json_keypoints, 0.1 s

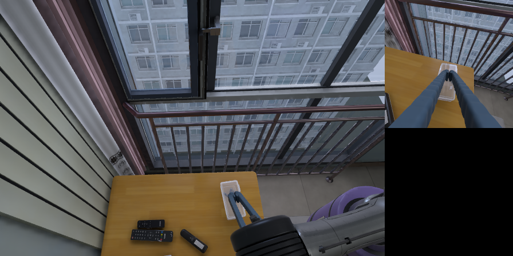R 463 -192 844, 12 -71 -70, -99 -17 0, 0. Camera 652 166 2054, 1 -54 -84, -100 2 -3
{"arm": {"points": [448.8, -107.3, 927.9, 473.3, -190.3, 844.2, 453.5, -193.7, 844.2]}}

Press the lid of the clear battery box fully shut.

{"arm": {"points": [449.6, -108.0, 949.4, 493.1, -186.8, 864.5, 434.0, -196.9, 864.8]}}
